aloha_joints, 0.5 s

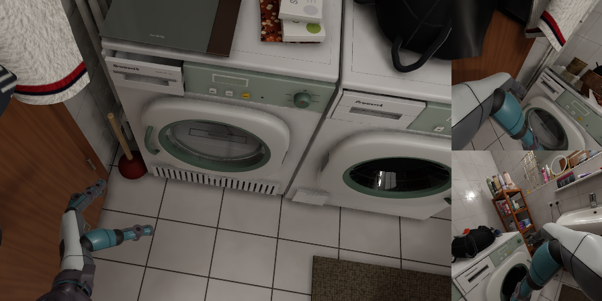R joints 13 22 -28 108 -7 -32 89, 673 -45 922, 51 68 -53, 86 -46 24, 119, tips 21 -14 152, 30 130 154, 6 130 155. L joints -33 3 12 131 139 55 -44, 323 460 854, 82 16 -55, 24 -97 8, 119, tips 21 14 152, 30 -130 154, 6 -130 154. Torso joints 568. Camera 341 161 1626, 27 33 -90, 81 -58 3
[-0.584, 0.058, 0.216, 2.282, 2.418, 0.951, -0.762, 1.00, 0.021, 0.014, 0.152, 0.030, -0.130, 0.154, 0.006, -0.130, 0.154, 0.224, 0.391, -0.481, 1.884, -0.126, -0.560, 1.555, 1.00, 0.021, -0.014, 0.152, 0.030, 0.130, 0.154, 0.006, 0.130, 0.155, 0.568]

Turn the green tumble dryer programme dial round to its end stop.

[-0.359, 0.149, 0.033, 2.142, 2.195, 1.181, -0.640, 1.00, 0.021, 0.013, 0.152, 0.030, -0.130, 0.154, 0.006, -0.130, 0.154, 0.223, 0.391, -0.482, 1.882, -0.125, -0.558, 1.556, 1.00, 0.021, -0.014, 0.152, 0.030, 0.130, 0.154, 0.006, 0.130, 0.155, 0.569]
